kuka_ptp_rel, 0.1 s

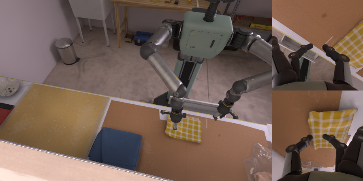R joints 101 20 -116 82 -59 14 -26, 617 -80 959, 7 15 -99, -100 0 -7, 28, tips 0 -24 145, 23 103 129, 0 22 147, -23 100 132. L joints 99 42 -111 115 -73 -6 -74, 488 207 943, 9 2 -100, 57 -82 3, 26, tips 0 23 145, 23 -102 129, 0 -21 147, -23 -102 130. Torso joints 791. Base. Camera 1161 -226 1979, -59 -13 -79, -22 97 1

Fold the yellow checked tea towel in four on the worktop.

R: PTP_REL {A1 -0.17, A2 -0.49, A3 -0.26, A4 -1.25, A5 -0.14, A6 0.65, A7 -0.60}
R: GRIP(28.0)
L: PTP_REL {A1 -0.10, A2 -0.83, A3 0.29, A4 -1.68, A5 0.78, A6 0.98, A7 2.41}
L: GRIP(25.5)
